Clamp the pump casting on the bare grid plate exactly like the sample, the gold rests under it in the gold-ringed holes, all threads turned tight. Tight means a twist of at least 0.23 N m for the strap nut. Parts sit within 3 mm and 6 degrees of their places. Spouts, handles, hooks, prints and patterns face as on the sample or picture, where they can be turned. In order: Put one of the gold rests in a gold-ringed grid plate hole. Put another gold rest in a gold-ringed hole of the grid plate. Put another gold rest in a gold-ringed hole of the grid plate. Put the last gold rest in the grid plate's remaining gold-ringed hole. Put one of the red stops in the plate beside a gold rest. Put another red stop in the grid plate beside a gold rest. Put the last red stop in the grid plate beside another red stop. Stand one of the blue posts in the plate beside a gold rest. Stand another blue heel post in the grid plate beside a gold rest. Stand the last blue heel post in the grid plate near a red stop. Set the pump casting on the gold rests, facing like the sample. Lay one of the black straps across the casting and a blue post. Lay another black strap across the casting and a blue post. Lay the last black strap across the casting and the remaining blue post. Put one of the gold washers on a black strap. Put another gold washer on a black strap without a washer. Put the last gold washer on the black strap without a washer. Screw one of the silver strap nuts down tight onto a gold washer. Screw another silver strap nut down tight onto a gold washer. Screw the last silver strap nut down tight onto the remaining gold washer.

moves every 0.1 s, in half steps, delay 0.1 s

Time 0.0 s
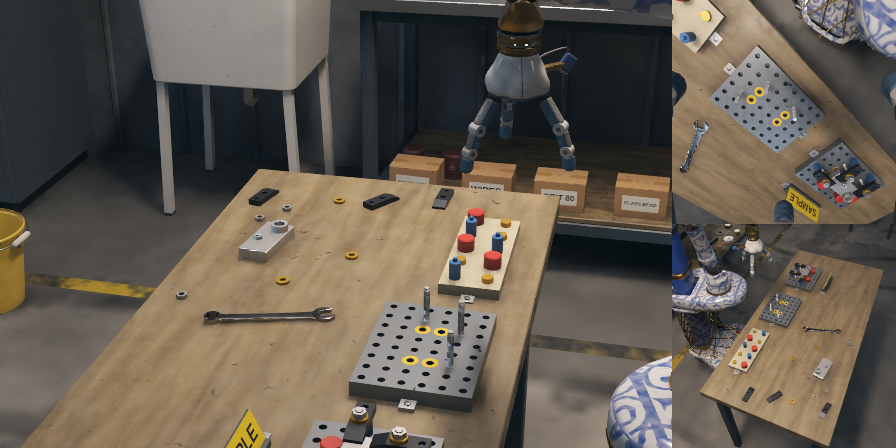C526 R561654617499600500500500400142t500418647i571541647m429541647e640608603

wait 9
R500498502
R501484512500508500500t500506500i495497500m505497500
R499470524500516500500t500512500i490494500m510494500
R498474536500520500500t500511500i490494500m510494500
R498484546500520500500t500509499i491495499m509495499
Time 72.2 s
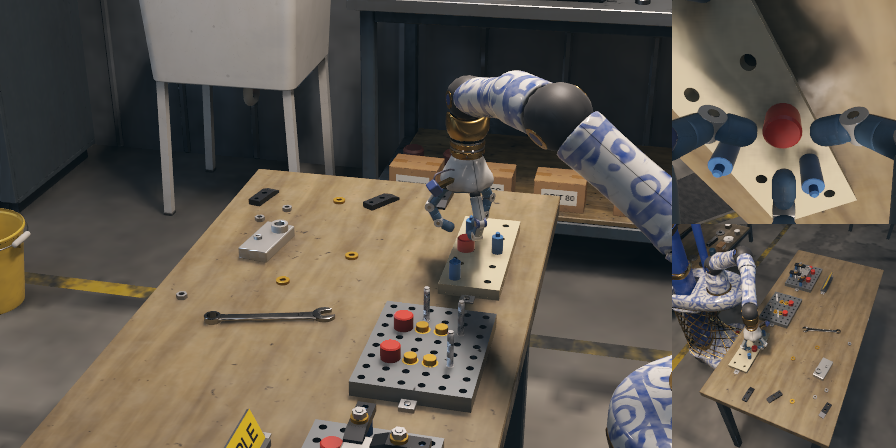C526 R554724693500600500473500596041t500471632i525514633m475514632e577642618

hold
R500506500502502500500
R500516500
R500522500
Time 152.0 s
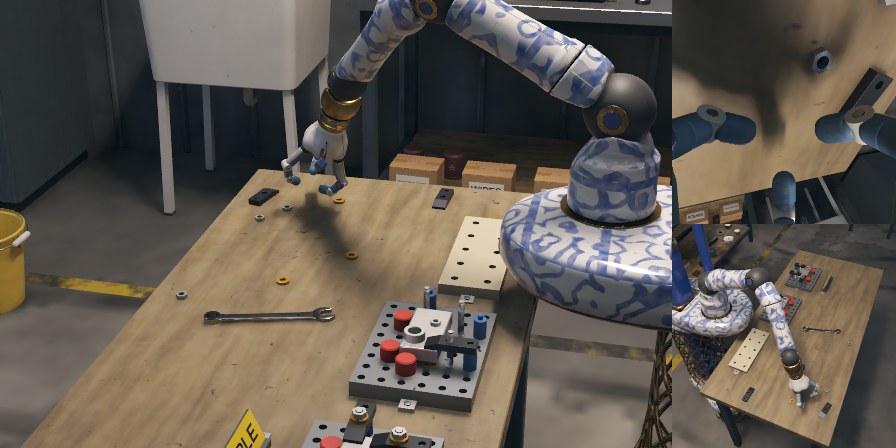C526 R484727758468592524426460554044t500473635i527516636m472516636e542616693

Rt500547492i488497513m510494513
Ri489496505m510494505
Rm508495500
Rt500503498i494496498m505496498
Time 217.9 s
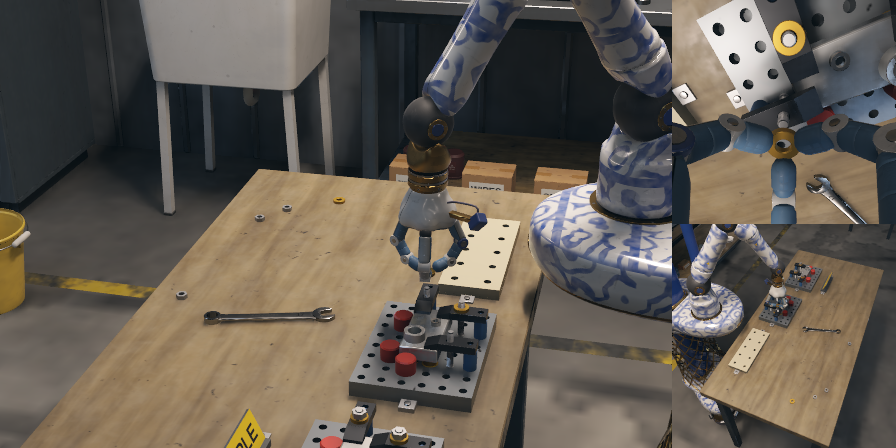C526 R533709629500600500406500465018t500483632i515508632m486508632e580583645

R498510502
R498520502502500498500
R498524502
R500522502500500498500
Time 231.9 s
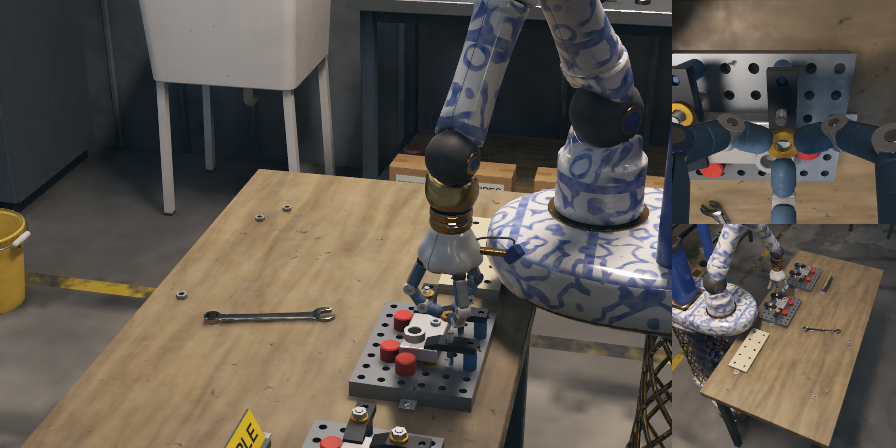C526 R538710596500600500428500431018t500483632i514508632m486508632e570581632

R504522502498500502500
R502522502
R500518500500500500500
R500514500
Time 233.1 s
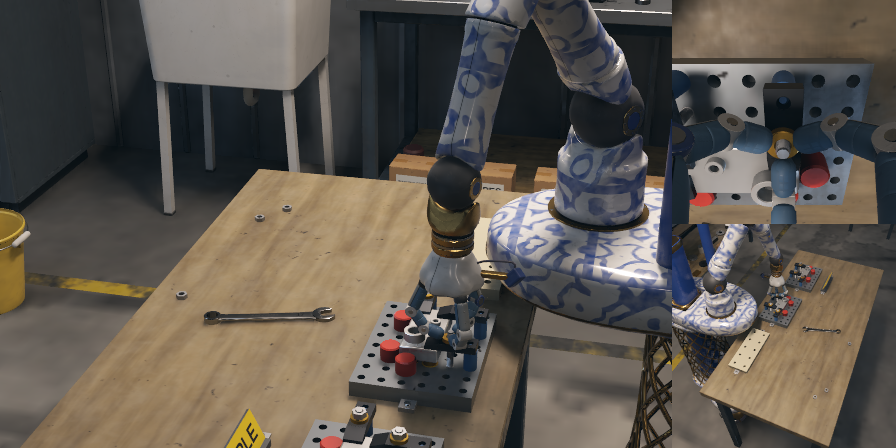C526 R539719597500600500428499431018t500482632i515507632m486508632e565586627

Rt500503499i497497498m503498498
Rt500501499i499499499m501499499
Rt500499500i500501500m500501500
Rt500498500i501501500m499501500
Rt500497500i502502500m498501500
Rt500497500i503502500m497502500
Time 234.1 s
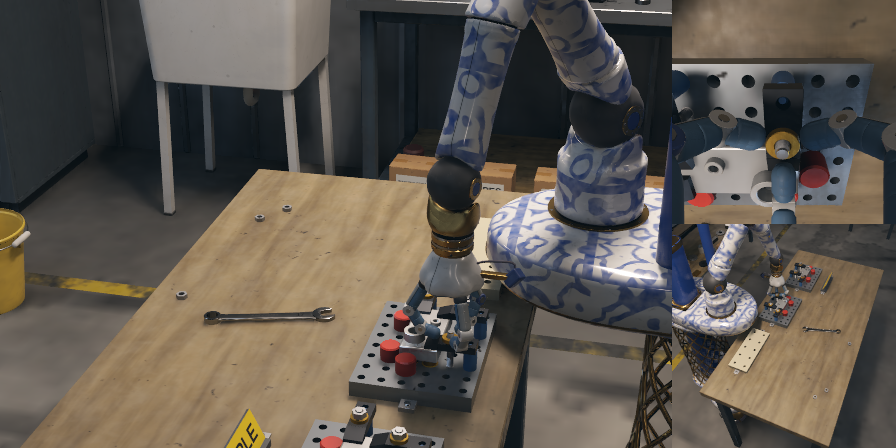C526 R539719596500600500428500431029t500477632i520510632m481511632e565586627

hold
Ri500501500
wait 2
R500492500
R500484500
R500468502
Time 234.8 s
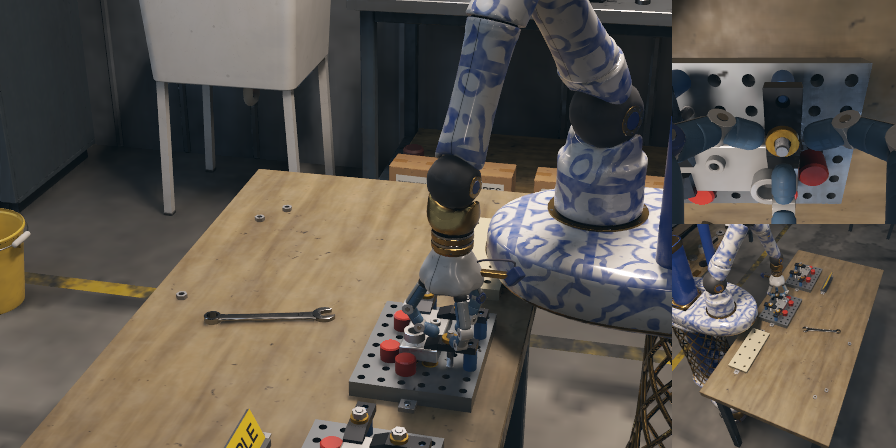C526 R539718596500600500428500431031t500476632i520512632m480511632e566585627

R500460502
R500472500
R500490498
hold
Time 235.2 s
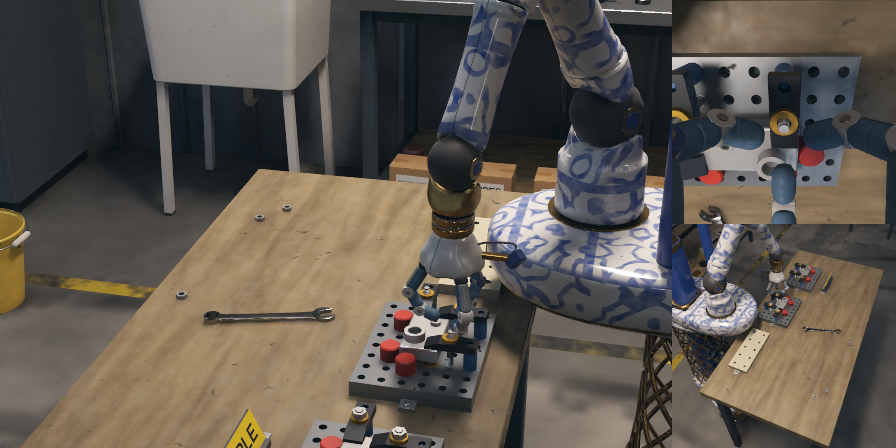C526 R539712597499600500427499431031t500476632i520512632m480511632e570582631

hold
hold
B507500500
B517499501
B526498501
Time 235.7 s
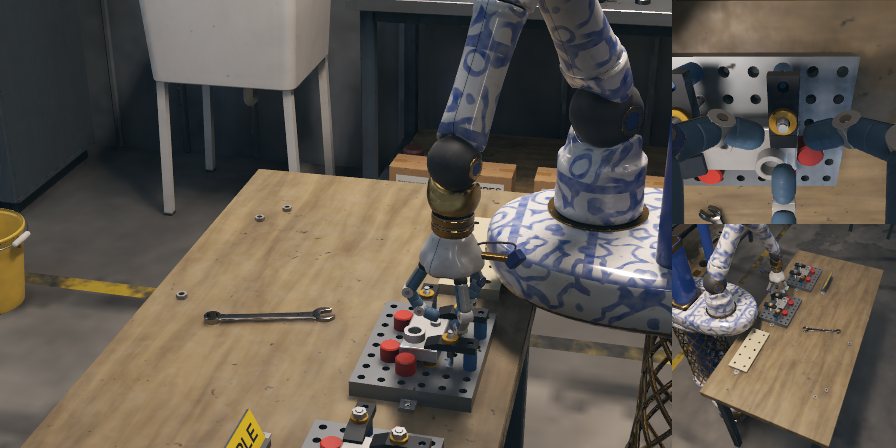C526 R538712597499600500428499431031t500476632i520512632m480511632e569582631

B527498501
B522499501
B511500501
hold
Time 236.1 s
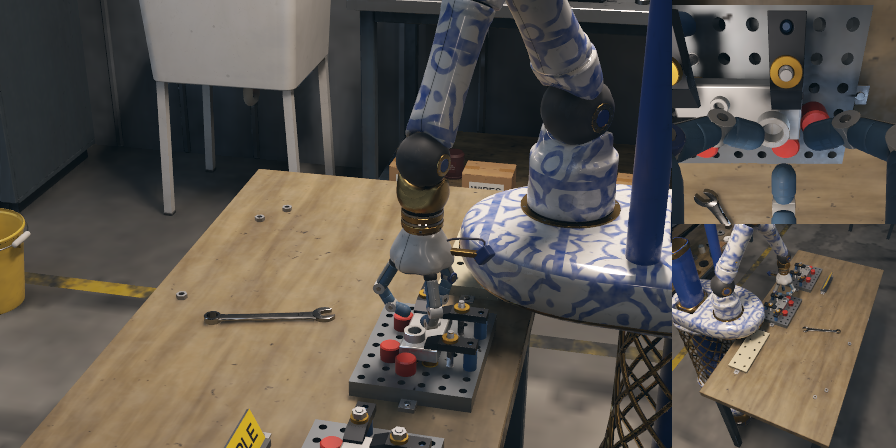C526 R528712600500600500428500431031t500476632i520512632m480511632e559582635

hold
hold
hold
hold
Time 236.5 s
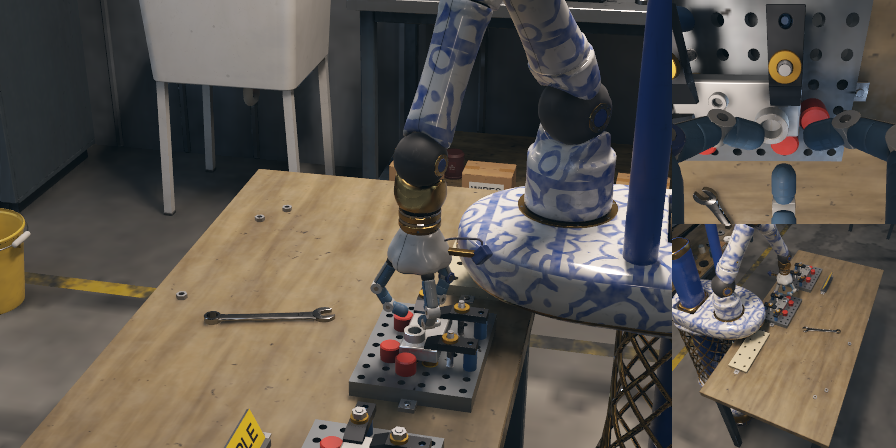C526 R527712600500600500428500431031t500476632i520512632m480511632e558582635

hold
R500484504t500501500
R495470511500498500500t500503499i497498499m503498499
R481466540500494500500t500501500i499499500m501500500
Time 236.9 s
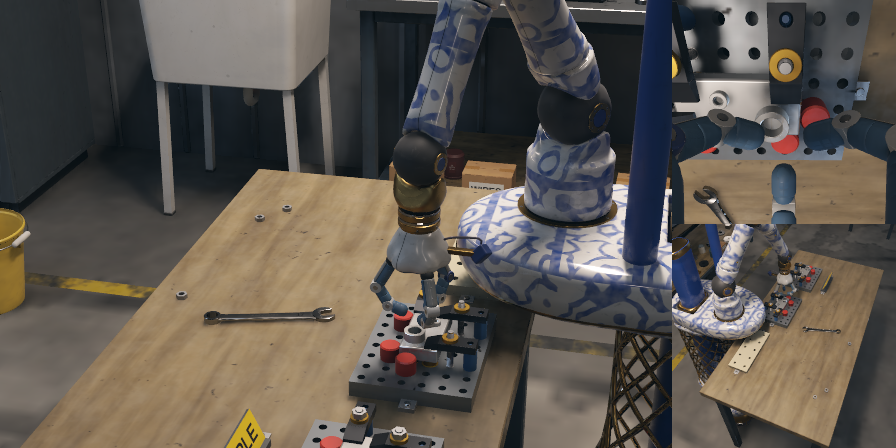C526 R527711600500600500428499431030t500477632i520512632m480511632e559581636

R467472571500490500500t500501499i498499499m502499499
R456484593500488500500t500500501i500500501m500500501
R451494605500486498500
R448500609500484498500
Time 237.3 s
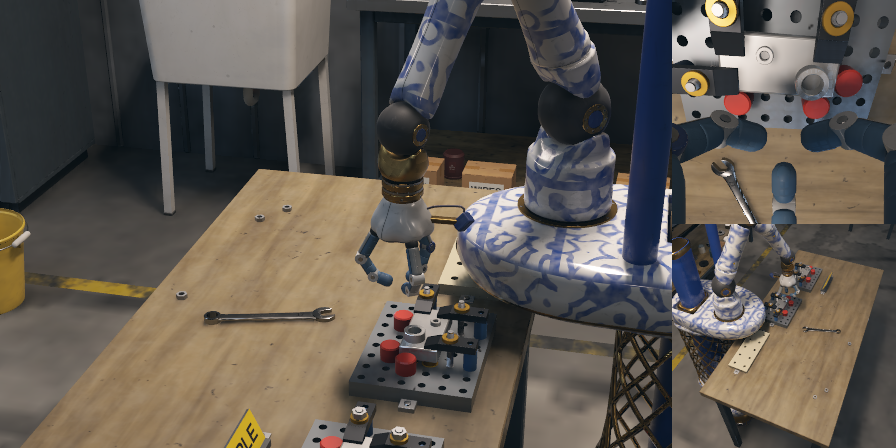C526 R521705614499600499433499426027t500478632i519511631m482511632e561578645

R446500610502484500500
R446500610502482500500
R448500610502482500500
R448500610502482500500
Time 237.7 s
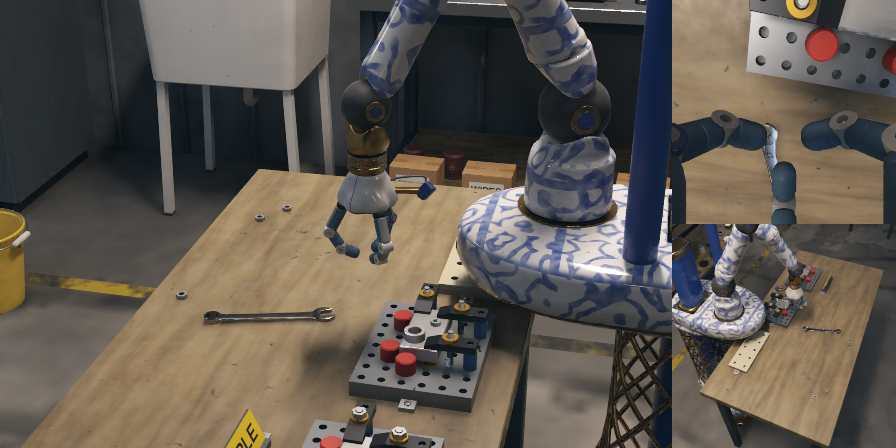C526 R509705638500600499443499418027t500478633i519511632m481511633e556578656

R448498610502480500500
R448500610500480500500
R446500610500480502500
R446500610502480502500
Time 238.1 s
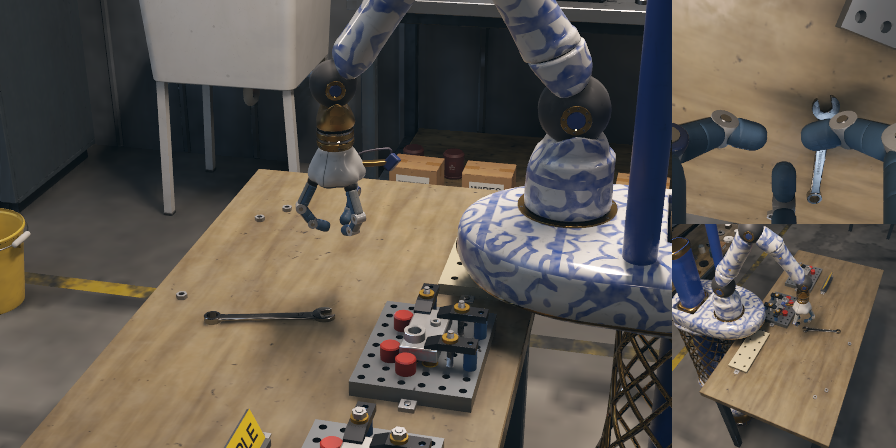C526 R497705663501600499455499411027t500478633i519511633m481511633e551581667

R448500610502480500500
R448500610502480500500
R446500610502482502500
R446500608502482502500
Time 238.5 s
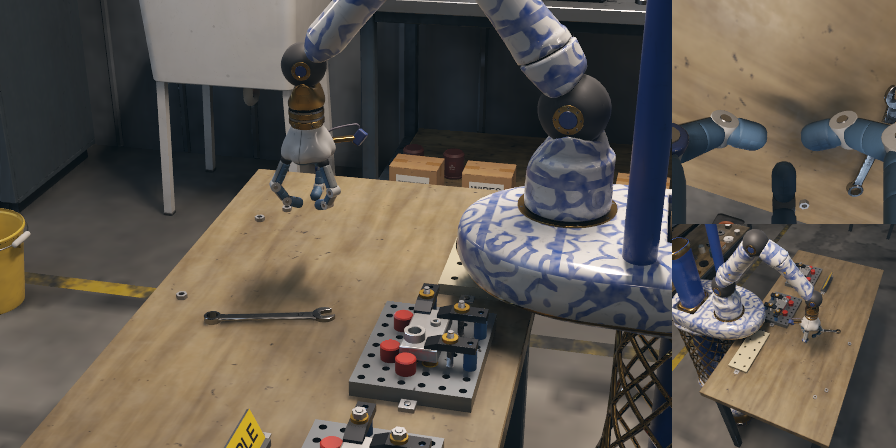C526 R485705688501600499470500405027t500478633i519511633m481511633e544587679

R446502608502482500500
R446508608502482500500
R446518608502482502500
R449534605500482502500
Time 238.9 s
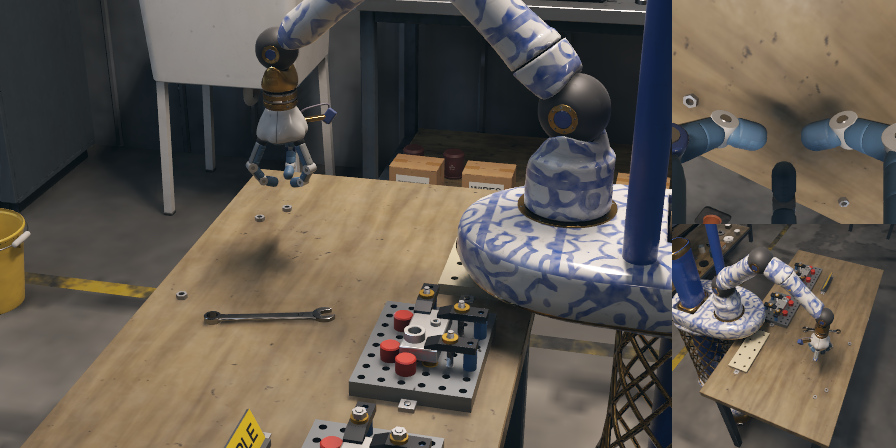C526 R473705712501600500483500401027t500478633i519511633m481511633e538598692

R452550595500484502500
R460574578502486502500
R471588557504486502500
R480582532502488502500
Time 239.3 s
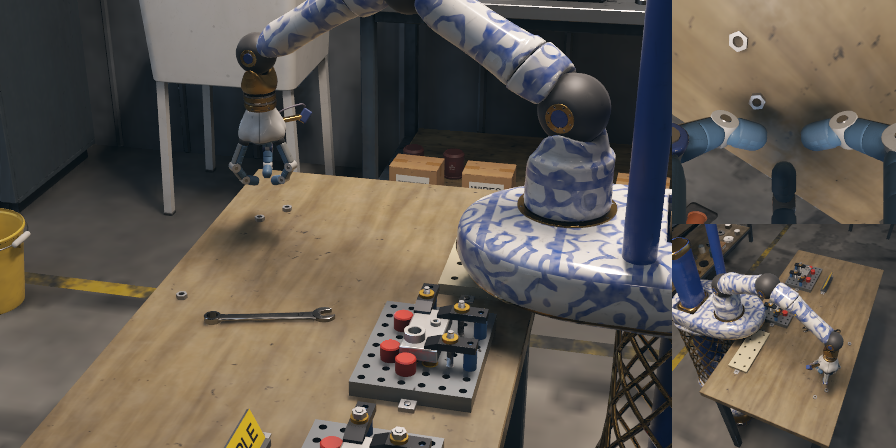C526 R463716733501600499495499400027t500478633i519511633m481511633e530618704

R491564511502492500500
R496536501
R498512498502500502500
hold
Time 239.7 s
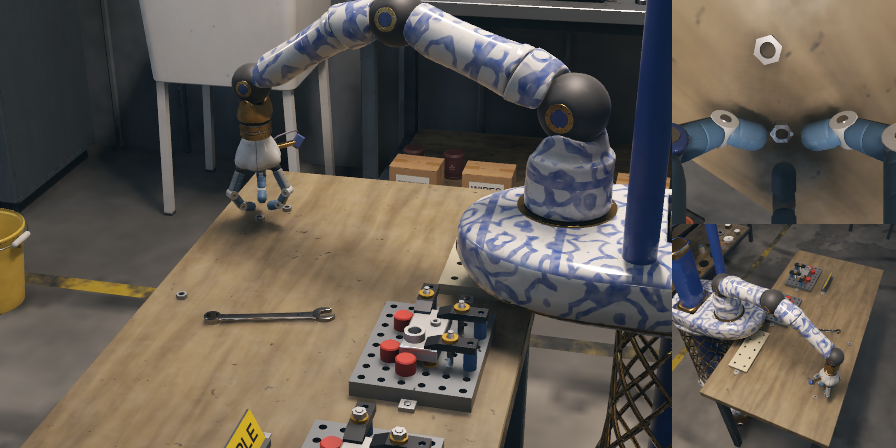C526 R461730738501600500502500400027t500478633i519511633m481511633e526630707

hold
hold
hold
R496506498
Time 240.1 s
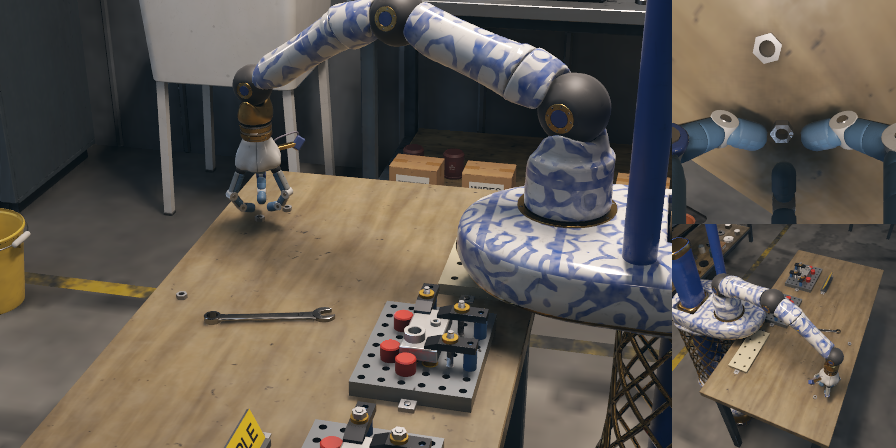C526 R461730738500600500501500400027t500478633i519511633m481511633e526630707

R492516497
R492524499
R498528500
R500522500
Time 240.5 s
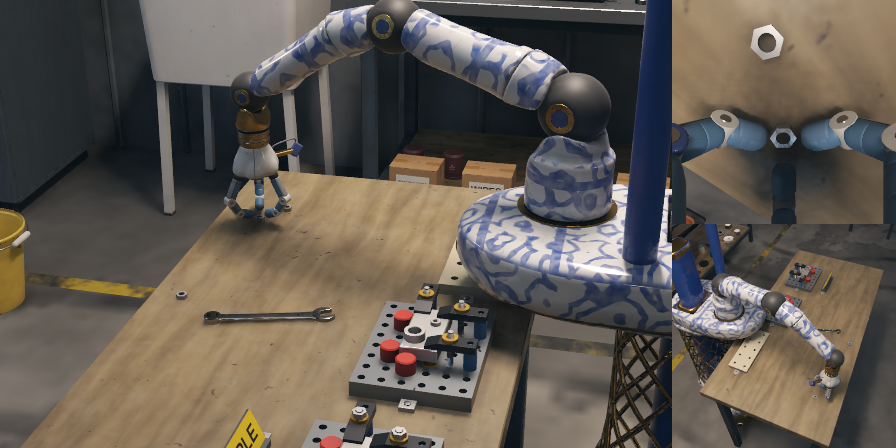C526 R459734738500600500501500400027t500478633i519511633m481511633e525633707

R500516500
R500508500
hold
Rm499500500
Rt500503500i498499500m502499500
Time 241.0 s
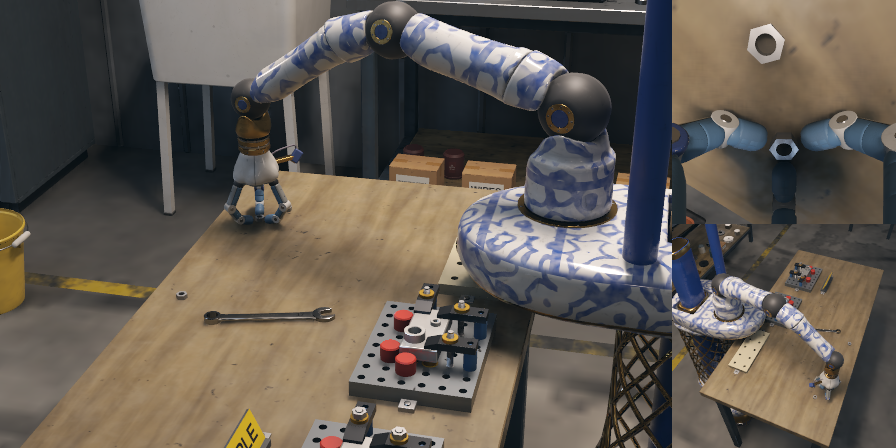C526 R459737738500600500501500400027t500478633i519511632m482511632e524635708

Rt500505500i496498500m504498500
hold
Rt500504500i496498500m504498500
Rt500503500i496498500m504498500
Rt500503500i496498500m504498500
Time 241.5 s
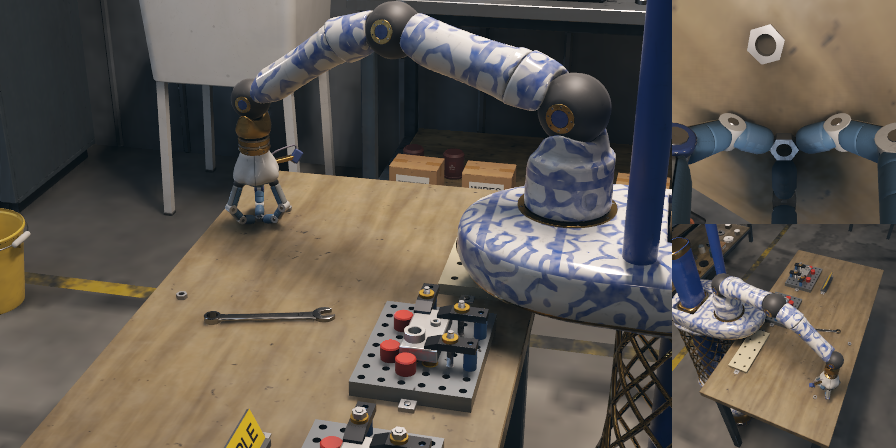C526 R459737738500600500501500400018t500483632i515509632m485509632e524635707

Rt500504500i496498500m504498500
Rt500501499i497498498m503498498
Rt500506495i491494493m509495493
Rt500510491i485491487m515491487
Rt500511492i484491487m515491487
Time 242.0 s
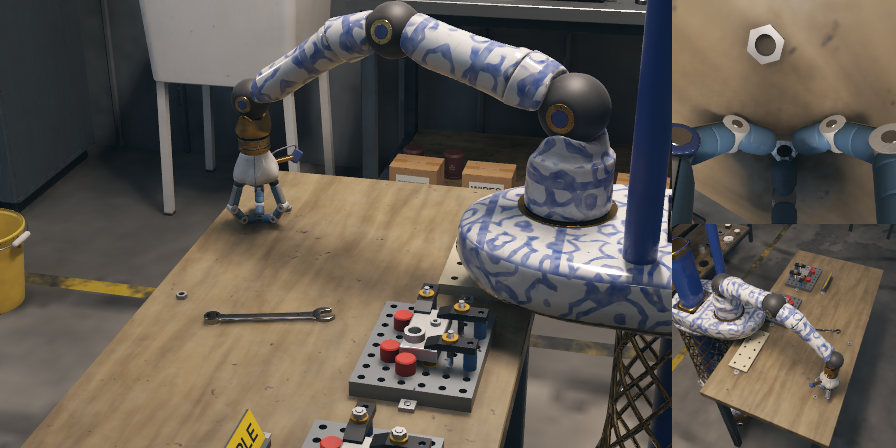C526 R459737738500600500501500400013t500486632i513507632m488507632e524635707

Rm515491488
hold
hold
R500486500500498500500
R500468498500494500500
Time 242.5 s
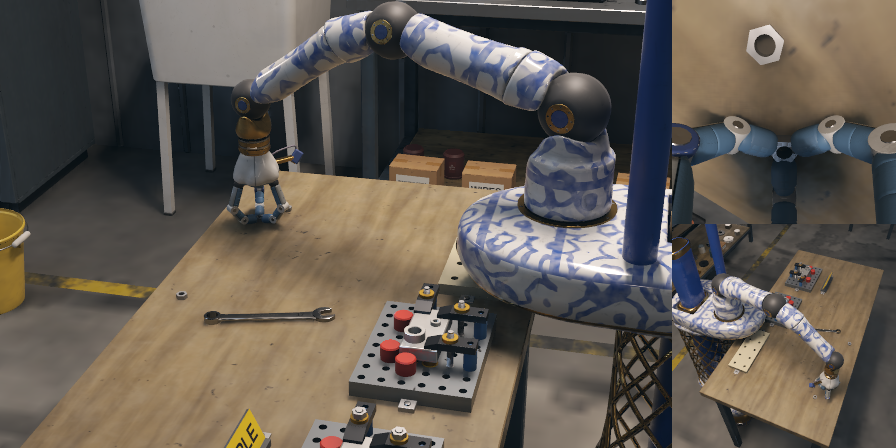C526 R459737738500600500501500400012t500486631i512507631m488507631e524635708

R505442493500482500500
R512420481500470500500
R523408461498460498500
R534412438498452498500
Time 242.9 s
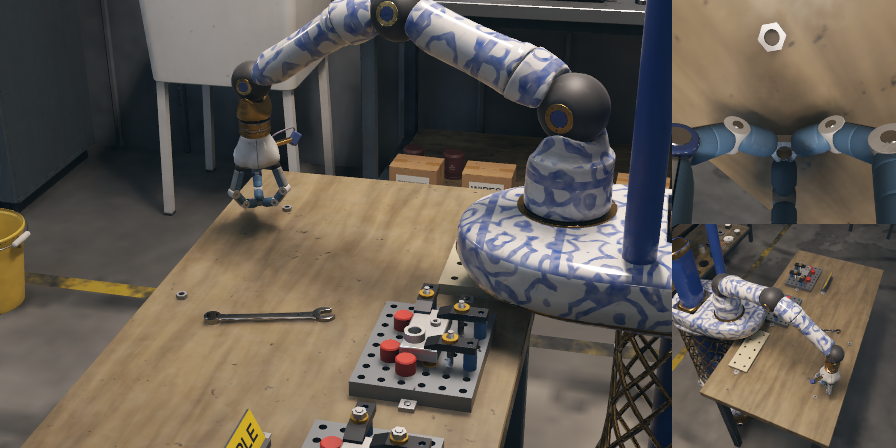C526 R460726736499600500515501401012t500486631i512507631m488507631e527625707

R544430419498446500500
R554448406498444498500e545410461
R559466398498442498500
R560480392498440498500
